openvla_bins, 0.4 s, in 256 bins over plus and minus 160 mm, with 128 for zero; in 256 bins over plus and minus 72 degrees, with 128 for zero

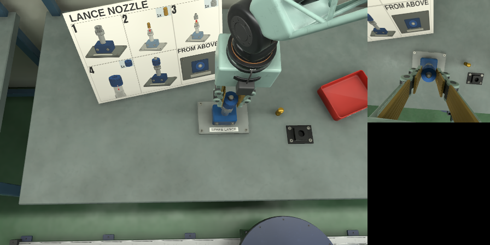R 126 -64 783, 0 30 96, 100 4 -1, 40. Camera 894, 0 -30 -96

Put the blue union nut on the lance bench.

128 128 128 128 119 98 43
